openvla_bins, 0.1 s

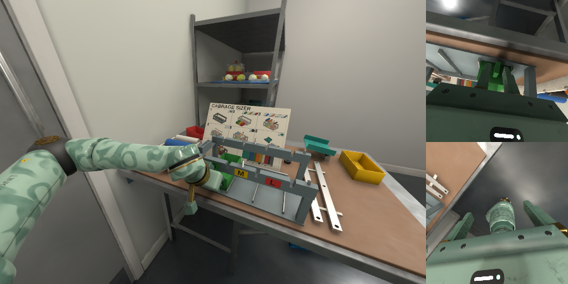R 426 133 101, 0 90 43, 57 35 -74, 110. L -3 147 480, 28 50 82, -89 -19 42, 26. Base. Head 25 25. Camera 395, 0 -91 -43

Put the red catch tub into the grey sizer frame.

128 128 128 128 128 128 255 123 122 115 128 128 128 61 128 128 128 128 128
